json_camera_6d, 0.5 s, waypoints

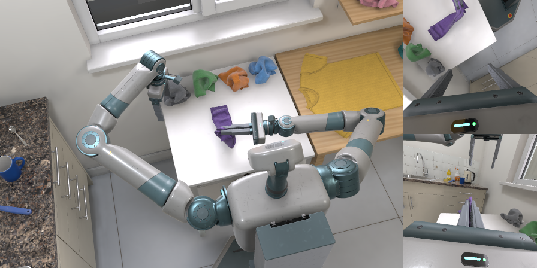R 93 -14 1868, -100 7 6, -3 -85 53, 6. L -146 -111 1772, 8 52 85, -18 85 -50, 110. Base. Camera 2536, -8 -52 -85
{"right": {"position": [0.093, -0.014, 1.868], "rotation": [-0.086, -0.521, -0.849, -0.031, -0.850, 0.525], "gripper": 0.006}, "left": {"position": [-0.146, -0.111, 1.772], "rotation": [0.980, 0.113, -0.162, -0.181, 0.846, -0.501], "gripper": 0.110}, "base": [0.000, 0.000, 0.000]}

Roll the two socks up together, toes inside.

{"right": {"position": [0.096, -0.015, 1.866], "rotation": [-0.084, -0.521, -0.849, -0.044, -0.849, 0.526], "gripper": 0.005}, "left": {"position": [-0.147, -0.111, 1.772], "rotation": [0.980, 0.113, -0.162, -0.181, 0.846, -0.502], "gripper": 0.110}, "base": [0.000, 0.000, 0.000]}
